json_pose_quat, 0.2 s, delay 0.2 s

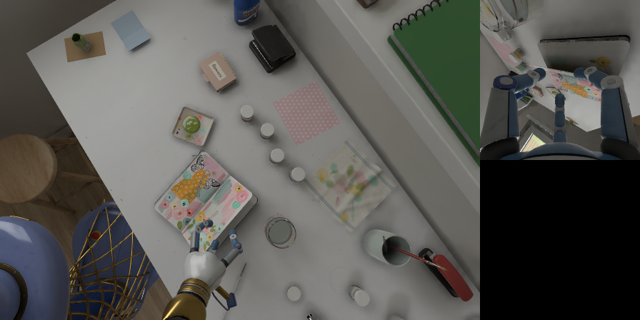R 292 -467 113, 57 -10 -82, -25 93 -28, 52, tips 0 -34 146, 30 17 146, -29 17 147. Camera 405 -499 759, 12 3 -99, 20 -98 0
{"arm": {"position": [0.292, -0.467, 0.113], "rotation": [0.284, -0.163, 0.939, -0.101], "gripper": 0.052, "thumb": [0.000, -0.034, 0.146], "index": [0.030, 0.017, 0.146], "middle": [-0.029, 0.017, 0.147]}}

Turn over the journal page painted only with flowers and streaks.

{"arm": {"position": [0.296, -0.460, 0.122], "index": [0.029, 0.018, 0.146], "middle": [-0.030, 0.017, 0.147]}}
